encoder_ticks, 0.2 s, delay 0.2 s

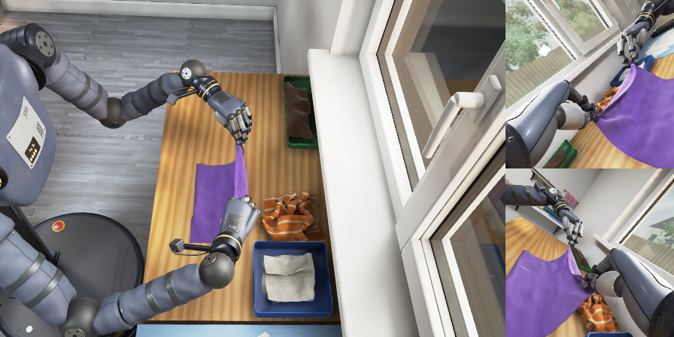R joints 37 24 -20 85 95 -67 -57, 595 -83 876, 18 59 -79, 23 76 62, 0, tips 10 52 122, 21 42 123, 0 56 127, -11 43 119, -27 49 110. L joints 22 12 2 107 -122 68 146, 593 140 883, 42 -41 -81, -57 57 -59, 0, tips 13 -46 123, 22 -51 126, 9 -54 128, -11 -43 120, -28 -49 109. Torso joints 590. Base. Camera 577 -668 1846, 4 59 -80, 100 0 5
2471,2324,1826,3010,3126,1284,1404,0,10,52,122,21,42,123,0,56,127,-11,43,119,-27,49,110,2295,2189,2069,3269,657,2824,3704,0,13,-46,123,22,-51,126,9,-54,128,-11,-43,120,-28,-49,109,590,0,0,2048

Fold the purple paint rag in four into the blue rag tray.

2528,2310,1821,2943,3137,1255,1388,0,20,83,103,18,26,114,5,40,119,-12,43,119,-27,50,110,2336,2181,2060,3227,648,2820,3709,0,20,-81,102,18,-27,114,5,-38,119,-11,-43,120,-28,-49,109,590,0,0,2048
